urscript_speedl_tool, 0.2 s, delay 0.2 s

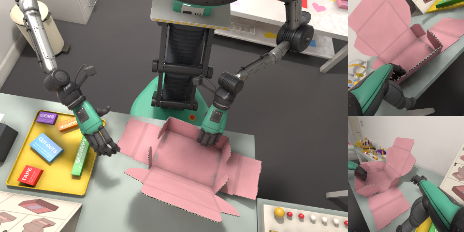R -128 674 259, 55 83 4, 30 -15 -94, 96, tips 16 -36 106, 21 129 107, 4 130 109, -13 131 104, -31 125 83. L 189 742 287, 1 100 -1, 35 1 94, 63, tips 15 -8 125, 21 -86 126, 4 -86 125, -13 -86 122, -28 -88 109. Base. Camera 1524, 9 90 42, 99 -10 0

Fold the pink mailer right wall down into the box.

speedl(in_tool([0.003, -0.071, -0.015, 0.11, -0.60, -0.37]), a=5) # right
rq_move(0) # right
set_thumb([0.000, 0.000, 0.000]) # right
set_index([0.000, 0.000, 0.000]) # right
set_middle([0.000, 0.000, 0.000]) # right
set_ring([0.000, 0.000, 0.000]) # right
set_little([0.000, 0.000, 0.000]) # right
speedl(in_tool([0.014, 0.045, -0.002, 0.01, -0.01, -0.07]), a=5) # left
rq_move(90) # left
set_thumb([0.000, 0.000, 0.000]) # left
set_index([0.000, 0.000, 0.000]) # left
set_middle([0.000, 0.000, 0.000]) # left
set_ring([0.000, 0.000, 0.000]) # left
set_little([0.000, 0.000, 0.000]) # left
set_base([0.000, 0.000, 0.00])
